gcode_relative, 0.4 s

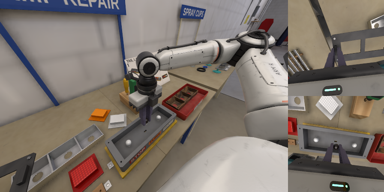R 369 -217 118, 0 0 -100, 15 -99 0, 22. L 401 509 165, 0 0 -100, -5 -100 0, 11. Base. Camera 141 -49 474, 65 -45 -61, -57 -82 0

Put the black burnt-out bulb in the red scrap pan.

T1 G91 G1 X27.5 Y-72.9 Z9.2 A0.0 B0.0 C0.0 S14.1
T2 G91 G1 X0.0 Y0.0 Z0.0 A0.0 B0.0 C0.0 S0.0
